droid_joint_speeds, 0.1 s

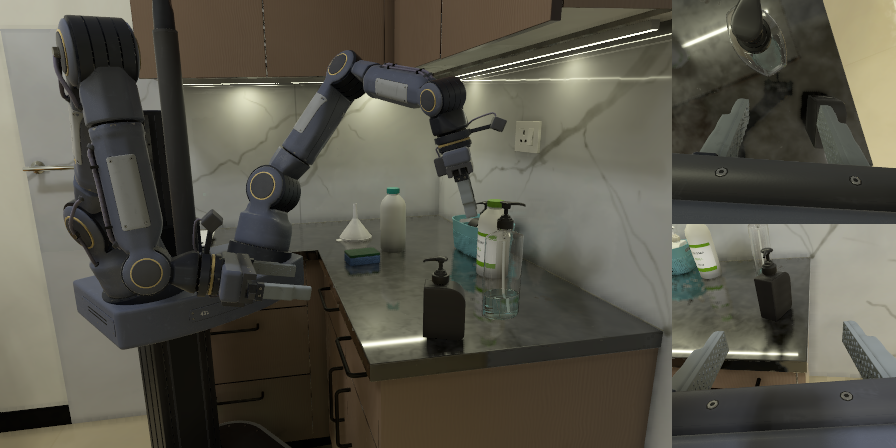R joints -14 38 -28 132 108 72 9, 426 -43 158, 46 86 -21, 88 -47 0, 101. L joints 22 24 28 85 -42 65 -137, 540 321 236, 24 12 -96, 47 -88 1, 60. Torso joints 495. Base. Camera 965 -485 411, -69 69 -22, 71 70 -3

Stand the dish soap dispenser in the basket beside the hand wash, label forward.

[0.00, 0.00, 0.00, 0.00, 0.00, 0.00, 0.00, 0.08, -0.28, 0.69, 0.01, -0.90, 0.40, 1.06, -0.06, 0.46, 0.000, 0.000, 0.000, 0.00]
